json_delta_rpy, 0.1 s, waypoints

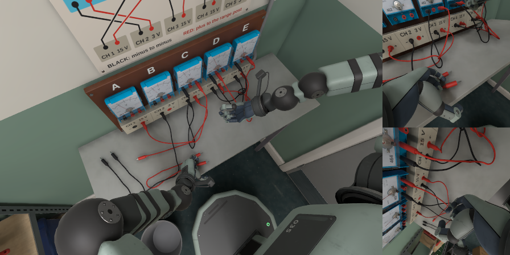R 453 -172 174, 64 77 -5, 1 -7 -100, 11, tips 14 23 90, 14 57 91, 5 36 62, -8 34 55. L 372 -29 15, -29 -50 -82, -94 29 16, 44, tips 13 -1 100, 12 -77 101, 5 -37 62, -8 -34 55. Base. Camera 290 88 762, 29 -24 -93, -66 -75 -1

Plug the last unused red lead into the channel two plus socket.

{"right": {"position": {"x": 0.4, "y": 0.7, "z": -0.2}, "thumb": {"thumb_x": -0.6, "thumb_y": -0.2, "thumb_z": -0.1}, "index": {"index_x": -0.1, "index_y": -0.7, "index_z": 0.0}, "middle": {"middle_x": 0.0, "middle_y": -0.6, "middle_z": -0.9}, "ring": {"ring_x": 0.0, "ring_y": 0.1, "ring_z": -1.1}}, "left": {"position": {"x": 15.2, "y": -6.7, "z": -6.2}, "rotation": {"roll": -3.4, "pitch": -7.2, "yaw": 0.2}, "thumb": {"thumb_x": -0.1, "thumb_y": -0.7, "thumb_z": -0.7}, "index": {"index_x": 0.1, "index_y": 0.7, "index_z": -0.6}, "middle": {"middle_x": 0.0, "middle_y": -0.1, "middle_z": -0.1}, "ring": {"ring_x": 0.0, "ring_y": 0.3, "ring_z": -0.2}}, "base": {"forward": -0.4, "left": 0.2, "turn_left": 0.0}}
